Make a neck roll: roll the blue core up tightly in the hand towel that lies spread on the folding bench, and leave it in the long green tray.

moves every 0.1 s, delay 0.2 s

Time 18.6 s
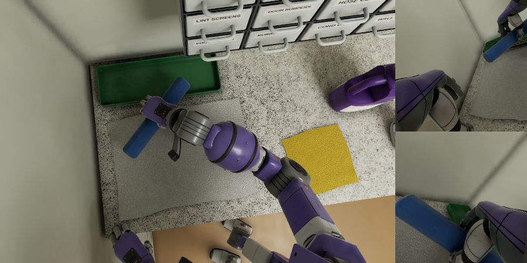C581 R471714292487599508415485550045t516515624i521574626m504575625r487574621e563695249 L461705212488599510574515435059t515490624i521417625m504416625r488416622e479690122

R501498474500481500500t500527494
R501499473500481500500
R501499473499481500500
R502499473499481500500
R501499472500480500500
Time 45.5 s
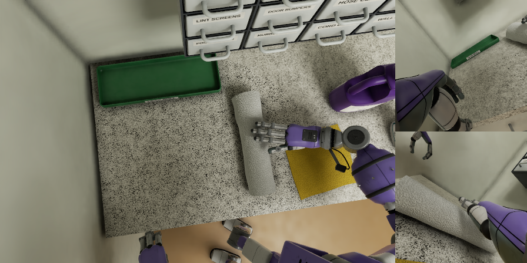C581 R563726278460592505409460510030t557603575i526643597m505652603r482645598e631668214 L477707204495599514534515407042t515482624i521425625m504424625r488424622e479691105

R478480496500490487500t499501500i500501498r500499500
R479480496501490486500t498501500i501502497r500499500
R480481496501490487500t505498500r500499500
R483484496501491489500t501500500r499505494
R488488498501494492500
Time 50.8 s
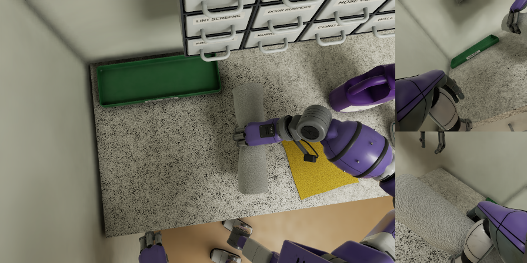C581 R539716278494600500400494501055t516510624i521580625m504580625r488581622e624665239 L477707204495599514534515407042t515482624i521425625m504424625r488424622e479691105

R467499511500519501500
R466498512501520501500
R466498512501520500500i500489499
R466498512500520500500
R466498512500520501500r500497499
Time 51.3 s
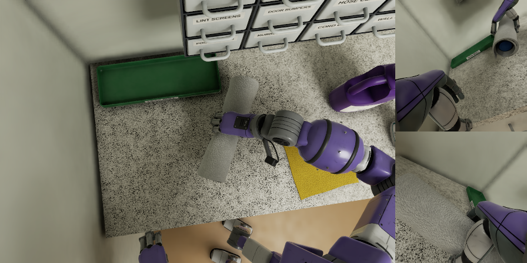C581 R521716285495600502407494536055t515510624i521580625m504580625r488581622e613671248 L477707204495599514534515407042t515482624i521425625m504424625r488424622e479691105

R466499513500520501500
R467499513501520500500
R466498512501520500500r500498500
R466498512501520500500
R466498512500520500500
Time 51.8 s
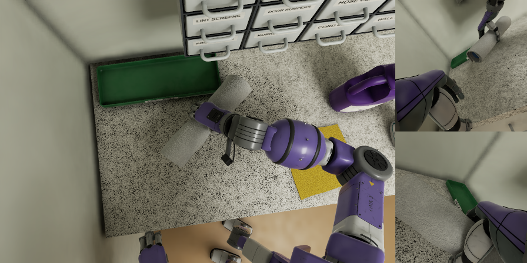C581 R504717292496600504425495566055t515510624i521580625m504579625r488580621e595679256 L477707204495599514534515407042t515482624i521425625m504424625r488424622e479691105

R466498513500520501500
R465497513500520501500
R465497512501520500500
R466498513501519500500
R466500518500519500500
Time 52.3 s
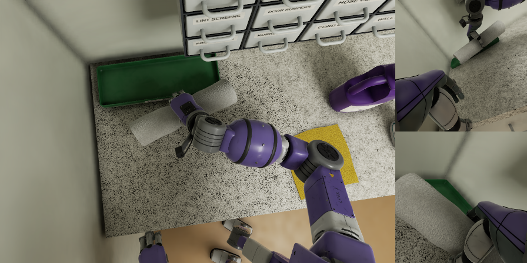C581 R486717299497600504453495588055t514510624i521580625m504579625r488580622e569686259 L477707204495599514534515407042t515482624i521425625m504424625r488424622e479691105

R470503524500516500500
R479506530501510500500
R486509534501505501500r500498500
R492510534
R496507526
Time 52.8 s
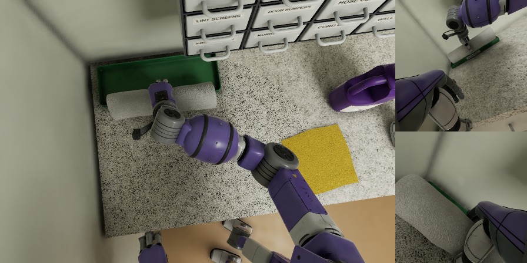C581 R472719311499600505478495598055t514510624i521580625m504579625r488580622e547685258 L477708204495599514534515407042t515482624i521425625m504424625r488424622e479691105

R499503514r500497500
R500499504
hold
hold
hold
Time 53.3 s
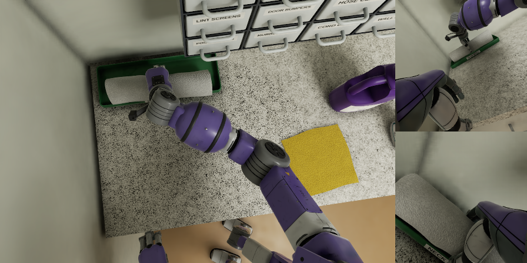C581 R470722320498600505479494598055t514510624i521580625m504579625r488579622e544683259 L477707204495599514534515407042t515482624i521425625m504424625r488424622e479691105

hold
R500499501
R499504506500499500500
R498509511500498500500
R498512514500497499500
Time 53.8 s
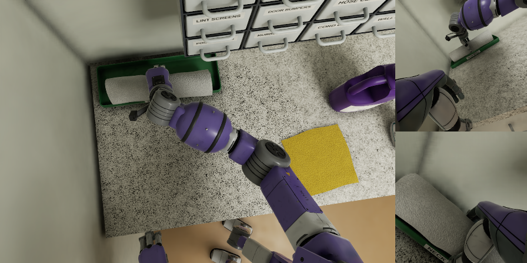C581 R470722320498600506479494598055t514510624i521580625m504579625r488579622e544683259 L477707204495599514534515407042t515482624i521425625m504424625r488424622e479691105

R498511515500497500500
R498509514500498500500
R498507512
R497506511501499500500
R498505510
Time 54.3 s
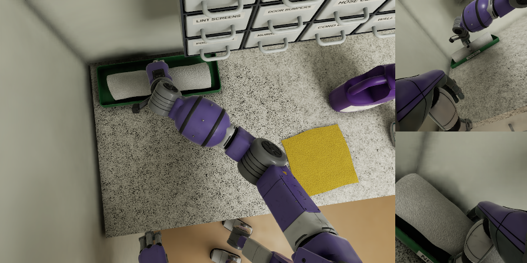C581 R469729328499600505475495597055t514510624i521580625m504579625r488579622e539680260 L477708204495599514534515407042t515482624i521425625m504424625r488424622e479691105

R499502506
R500500502
hold
hold
R500501500i500489499m500495499
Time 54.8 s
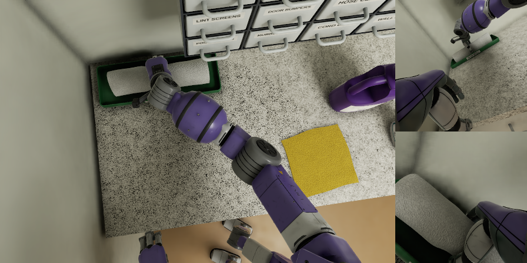C581 R469730331499600506474494596055t514510624i521580625m504579625r488579622e537679260 L477708204495599514534515407042t515482624i521425625m504424625r488424622e479691105

Rt501511500i500497500m500501500r500503500
R500501500t501496501i500509501m500512500r500513500
Rt500487500i500516500m500518500r500518500
Rt500486499i500516499m500516499r500515499
Rt500488499
Rt500496500i500503500m500503500
hold
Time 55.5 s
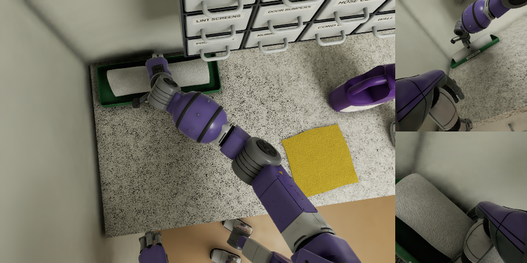C581 R469731331499600506474494596086t515497624i521597625m504597625r488598622e537679260 L477708204495599514534515407042t515482624i521425625m504424625r488424622e479691105

R500496500t500502500i500499500m500499500
R500484499504500502500i500499500m500499500
R501470499508500503500
R501463498510500503500
R502461494510500502500
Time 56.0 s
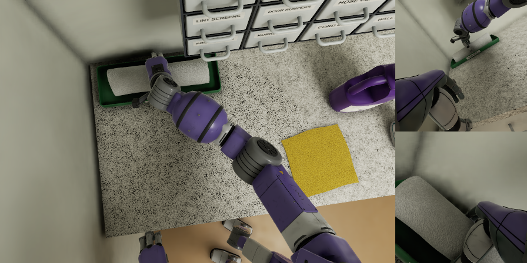C581 R469726331497599510474490596088t515495624i521598625m504598625r488599621e541680260 L477708204495599514534515407042t515482624i521425625m504424625r488424622e479691105

R504466482508500502500
R506472469506500502500
R508482456
R510490448501500500500e520513493
R510495446e516512492
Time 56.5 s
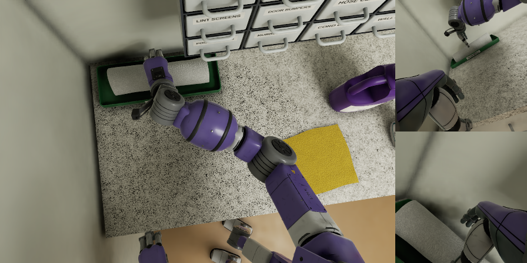C581 R470709322493597525475474593088t515495624i521598625m504598625r488599621e551684260 L477708204495599514534515407042t515482624i521425625m504424625r488424622e479691105

R510496448
R508497455
R506498468
R503499482
hold
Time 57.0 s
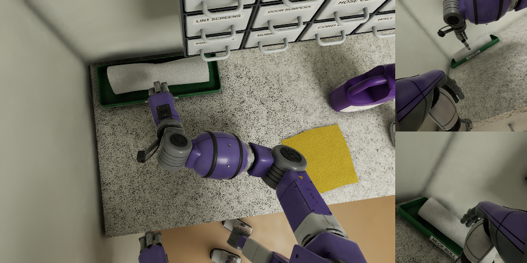C581 R475706297493596525475474593088t515495624i521598625m504598625r488599621e557690255 L477707204495599514534515407042t515482624i521425625m504424625r488424622e479691105

R500501499
hold
hold
hold
hold
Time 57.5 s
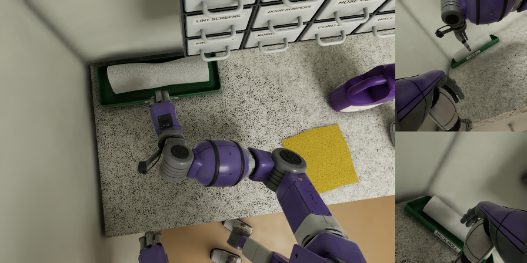C581 R476706294493597525475474593088t515495624i521598625m504598625r488599621e557690255 L477707204495599514534515407042t515482624i521425625m504424625r488424622e479691105

hold
hold
hold
hold
hold
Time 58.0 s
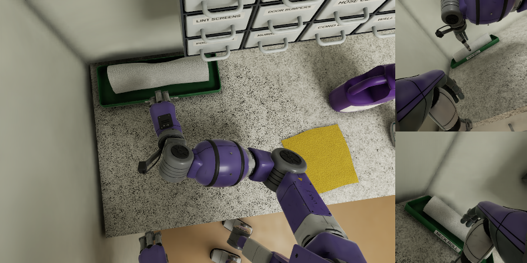C581 R476706294493597525475474593088t515495624i521598625m504598625r488599621e557690255 L477707204495599514534515407042t515482624i521425625m504424625r488424622e479691105

hold
hold
hold
hold
hold
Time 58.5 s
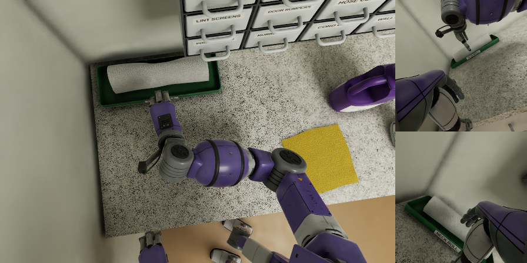C581 R476706294493597525475474593088t515495624i521598625m504598625r488599621e557690255 L477707204495599514534515407042t515482624i521425625m504424625r488424622e479691105

hold
hold
hold
hold
hold
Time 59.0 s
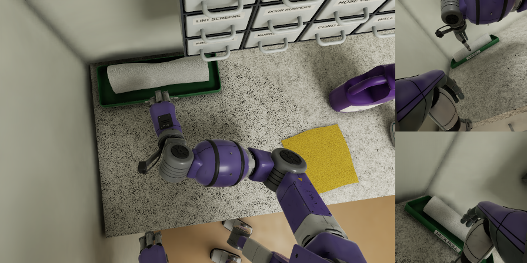C581 R476706294493597525475474593088t515495624i521598625m504598625r488599621e557690255 L477707204495599514534515407042t515482624i521425625m504424625r488424622e479691105

done
